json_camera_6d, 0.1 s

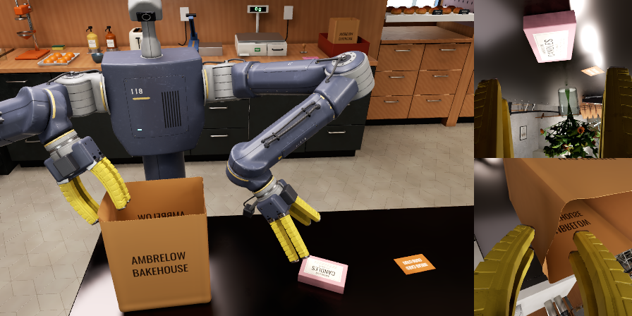R -264 109 768, 48 84 25, 88 -46 -13, 46. L 171 196 881, 63 76 15, 36 -46 81, 110. Camera 1662, 0 -87 -49
{"right": {"position": [-0.264, 0.109, 0.768], "rotation": [-0.005, -0.282, 0.959, 0.876, -0.464, -0.132], "gripper": 0.046}, "left": {"position": [0.171, 0.196, 0.881], "rotation": [-0.689, 0.452, 0.567, 0.363, -0.461, 0.809], "gripper": 0.110}}

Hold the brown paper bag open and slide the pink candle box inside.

{"right": {"position": [-0.264, 0.109, 0.768], "rotation": [-0.005, -0.282, 0.960, 0.876, -0.464, -0.132], "gripper": 0.045}, "left": {"position": [0.179, 0.222, 0.893], "rotation": [-0.671, 0.472, 0.572, 0.364, -0.463, 0.809], "gripper": 0.110}}
